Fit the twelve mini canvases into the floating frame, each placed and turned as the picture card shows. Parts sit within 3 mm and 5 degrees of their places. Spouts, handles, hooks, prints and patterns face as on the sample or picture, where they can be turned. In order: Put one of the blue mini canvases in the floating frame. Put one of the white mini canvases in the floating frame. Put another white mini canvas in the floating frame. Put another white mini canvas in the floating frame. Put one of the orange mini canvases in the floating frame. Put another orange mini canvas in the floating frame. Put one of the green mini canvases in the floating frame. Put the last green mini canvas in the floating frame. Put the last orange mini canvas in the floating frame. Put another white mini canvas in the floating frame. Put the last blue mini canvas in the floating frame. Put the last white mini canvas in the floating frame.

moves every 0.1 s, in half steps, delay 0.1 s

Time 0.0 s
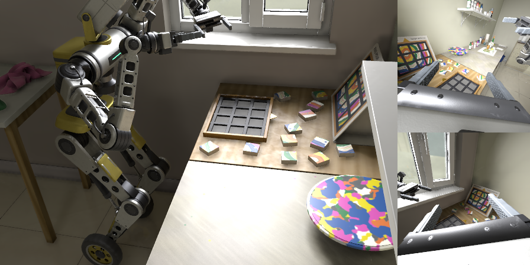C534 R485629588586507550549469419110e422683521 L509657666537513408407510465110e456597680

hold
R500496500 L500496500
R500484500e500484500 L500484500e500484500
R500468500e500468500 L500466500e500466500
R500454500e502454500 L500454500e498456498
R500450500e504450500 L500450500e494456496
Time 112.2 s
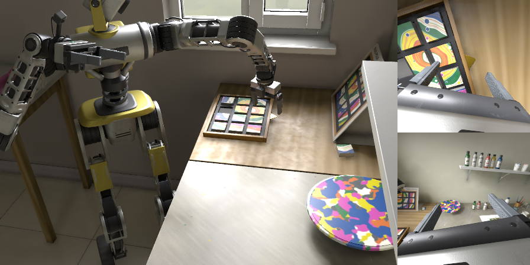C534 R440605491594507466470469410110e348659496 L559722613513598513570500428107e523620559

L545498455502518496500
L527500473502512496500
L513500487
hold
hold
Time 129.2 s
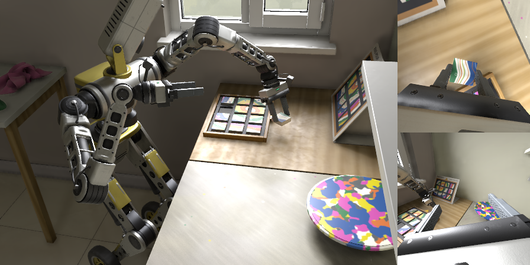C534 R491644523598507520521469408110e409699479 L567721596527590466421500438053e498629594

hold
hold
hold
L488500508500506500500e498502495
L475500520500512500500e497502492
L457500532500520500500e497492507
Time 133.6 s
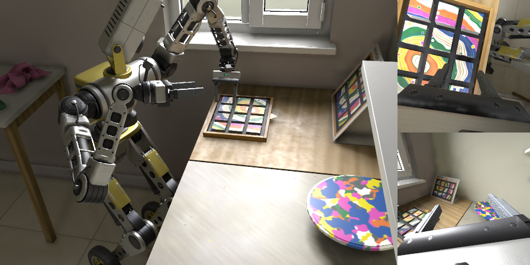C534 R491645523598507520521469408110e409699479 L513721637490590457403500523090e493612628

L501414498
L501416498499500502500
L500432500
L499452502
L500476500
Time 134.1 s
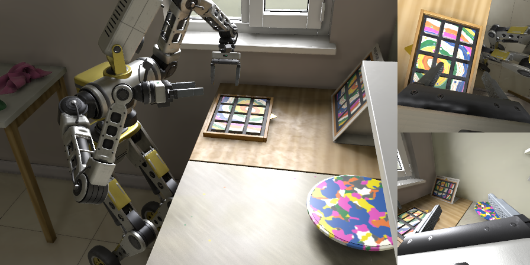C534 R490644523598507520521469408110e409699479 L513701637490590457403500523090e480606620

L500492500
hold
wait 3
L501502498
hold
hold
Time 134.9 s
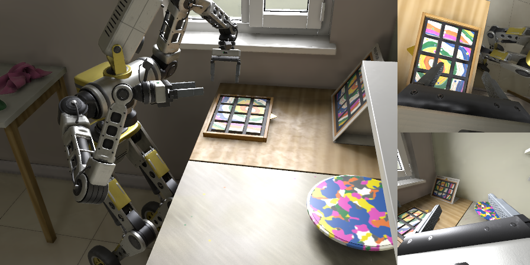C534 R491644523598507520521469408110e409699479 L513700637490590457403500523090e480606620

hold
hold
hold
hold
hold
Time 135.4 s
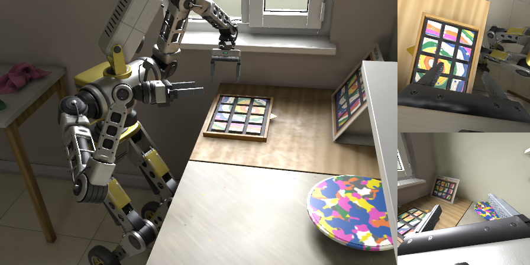C534 R491644523598507520521469408110e409699479 L513700637490590457403500523090e480606620

hold
hold
hold
hold
hold
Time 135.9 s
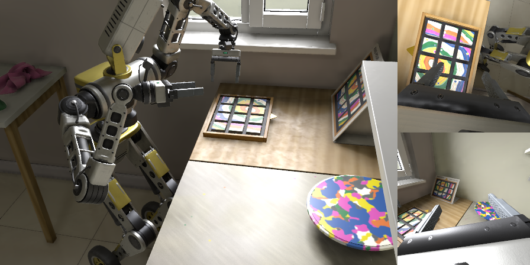C534 R491644523598507520521469408110e409699479 L513700637490590457403500523090e480606620

done
